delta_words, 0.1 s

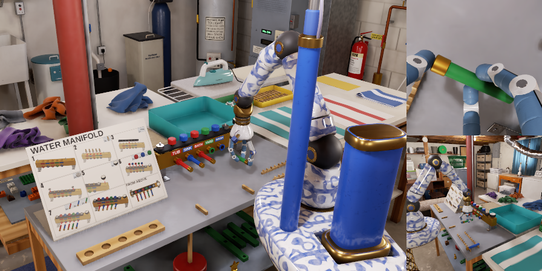R 161 786 1521, 0 100 0, -61 1 79, 38, tips 0 -55 147, 13 3 148, -13 3 148. Base. Camera 856, 1 41 91, 100 -2 0

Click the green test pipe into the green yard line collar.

R left 38 up 3 away 2 tipaway 0 close 15t500502500i483497493m517497493
